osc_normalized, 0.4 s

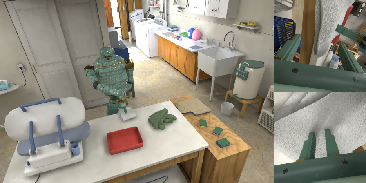R 552 63 30, 10 6 -99, -98 20 -8, 20. L 422 60 13, 94 -7 -34, 34 1 94, 79. Base. Camera 2062 -99 1162, -84 17 -51, 25 97 -8

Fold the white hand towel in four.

[0.000, 0.000, 0.000, 0.000, 0.000, 0.000, 0.63, -0.003, 0.035, -0.188, 0.013, -0.129, 0.052, -0.45, 0.000, 0.000, 0.000]
